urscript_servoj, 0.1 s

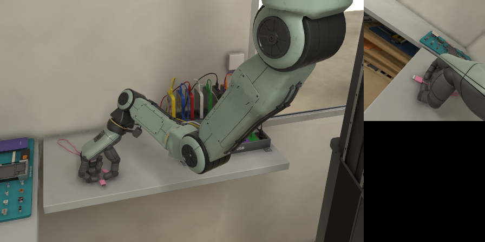R joints 55 28 67 37 -89 -68, 514 -382 846, -3 11 -99, 96 30 0, 6, tips 22 38 128, 24 72 130, 8 53 89, -13 48 80. Torso joints 701. Camera 285 672 1612, -2 -88 -47, -100 2 -1
servoj([0.9521, 0.4933, 1.1759, 0.6464, -1.5510, -1.1867])
rq_move(243)
set_thumb([0.022, 0.038, 0.128])
set_index([0.024, 0.072, 0.130])
set_middle([0.008, 0.053, 0.089])
set_ring([-0.013, 0.048, 0.080])
set_torso([0.701])

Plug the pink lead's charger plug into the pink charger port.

servoj([0.9518, 0.4916, 1.1747, 0.6442, -1.5499, -1.1881])
rq_move(255)
set_thumb([0.025, 0.058, 0.118])
set_index([0.029, 0.053, 0.119])
set_middle([0.008, 0.053, 0.086])
set_ring([-0.013, 0.048, 0.076])
